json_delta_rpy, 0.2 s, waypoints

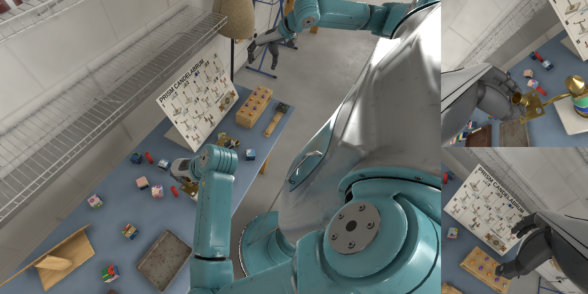R 401 -339 362, 0 0 -100, 100 0 0, 72, tips 15 3 124, 24 90 125, 6 90 125. L 394 155 259, 0 0 -100, -98 -21 0, 19, tips 15 -30 124, 23 -65 125, 7 -62 125. Base. Camera 145 347 875, 31 -46 -83, -85 -52 -3

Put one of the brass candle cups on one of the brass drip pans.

{"right": {"position": {"x": -0.2, "y": 0.0, "z": 0.4}, "thumb": {"thumb_x": 0.1, "thumb_y": 0.1, "thumb_z": 0.0}, "index": {"index_x": -0.1, "index_y": -0.1, "index_z": -0.1}, "middle": {"middle_x": 0.0, "middle_y": -0.4, "middle_z": 0.0}}, "left": {"position": {"x": 0.1, "y": 0.0, "z": -3.9}, "rotation": {"roll": -0.2, "pitch": -0.1, "yaw": -0.1}, "grip": 0.05, "thumb": {"thumb_x": 1.3, "thumb_y": -14.6, "thumb_z": -4.2}, "index": {"index_x": -0.7, "index_y": 7.7, "index_z": -2.2}, "middle": {"middle_x": -0.1, "middle_y": 6.4, "middle_z": -2.4}}}
